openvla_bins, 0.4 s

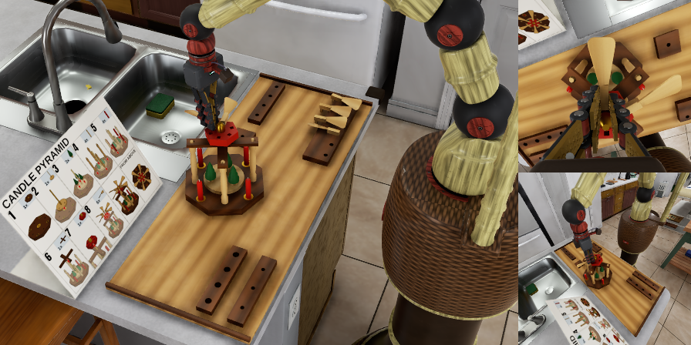R -123 -136 1775, 6 75 66, 66 -53 53, 11. Base. Camera 1385, 0 -71 -70

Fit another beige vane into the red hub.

127 124 124 133 123 133 1 128 128 128
